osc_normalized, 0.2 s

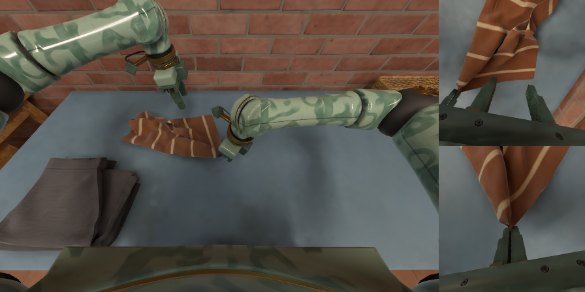R 416 -22 77, 13 23 -96, 85 -52 -1, 2. L 558 120 189, 9 -14 -99, 100 1 9, 51. Base. Head 0 56. Camera 164 -1 497, 56 0 -83, 0 -100 0

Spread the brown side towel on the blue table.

[0.005, 0.014, -0.002, 0.000, 0.000, 0.000, 1.00, 0.000, 0.000, 0.000, 0.000, 0.000, 0.000, 0.08, 0.000, -0.010, 0.002, 0.000, 0.000]
